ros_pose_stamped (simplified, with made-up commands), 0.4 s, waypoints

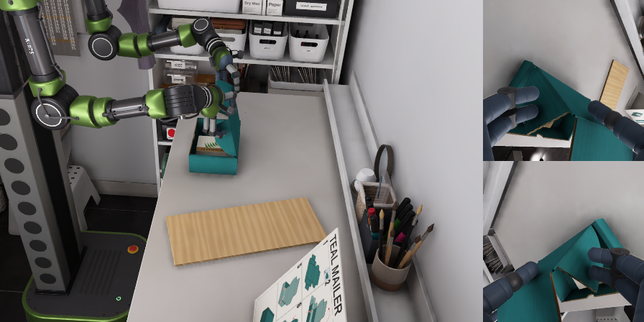R 566 -117 180, 39 41 -83, -46 -69 -56, 55, tips 0 -37 133, 12 35 134, -12 36 134. L 573 71 179, 36 -43 -83, 41 -73 55, 54, tips 0 36 133, 12 -35 134, -12 -36 134. Base. Camera 608 -1318 923, 0 81 -59, 100 3 5
right_pose: {position: {x: 0.5659, y: -0.1167, z: 0.1801}, orientation: {x: -0.910, y: 0.291, z: -0.131, w: 0.265}}
right_gripper: {position: 0.0547}
right_thumb: {thumb_x: 0.0000, thumb_y: -0.0366, thumb_z: 0.1331}
right_index: {index_x: 0.0115, index_y: 0.0347, index_z: 0.1343}
right_middle: {middle_x: -0.0115, middle_y: 0.0357, middle_z: 0.1340}
left_pose: {position: {x: 0.5733, y: 0.0714, z: 0.1795}, orientation: {x: 0.922, y: 0.255, z: 0.121, w: 0.265}}
left_gripper: {position: 0.0544}
left_thumb: {thumb_x: 0.0000, thumb_y: 0.0362, thumb_z: 0.1333}
left_index: {index_x: 0.0115, index_y: -0.0349, index_z: 0.1344}
left_middle: {middle_x: -0.0115, middle_y: -0.0357, middle_z: 0.1345}
base: {forward: 0.0000, left: 0.0000, turn_left: 0.000}

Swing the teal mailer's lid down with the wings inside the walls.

right_pose: {position: {x: 0.5326, y: -0.1117, z: 0.1698}, orientation: {x: -0.918, y: 0.259, z: -0.134, w: 0.268}}
right_gripper: {position: 0.0539}
right_thumb: {thumb_x: 0.0000, thumb_y: -0.0365, thumb_z: 0.1332}
right_index: {index_x: 0.0115, index_y: 0.0346, index_z: 0.1343}
right_middle: {middle_x: -0.0115, middle_y: 0.0342, middle_z: 0.1338}
left_pose: {position: {x: 0.5389, y: 0.0611, z: 0.1717}, orientation: {x: 0.924, y: 0.249, z: 0.127, w: 0.263}}
left_gripper: {position: 0.0533}
left_thumb: {thumb_x: 0.0000, thumb_y: 0.0356, thumb_z: 0.1334}
left_index: {index_x: 0.0115, index_y: -0.0348, index_z: 0.1345}
left_middle: {middle_x: -0.0115, middle_y: -0.0327, middle_z: 0.1350}
base: {forward: -0.0001, left: 0.0001, turn_left: 0.000}
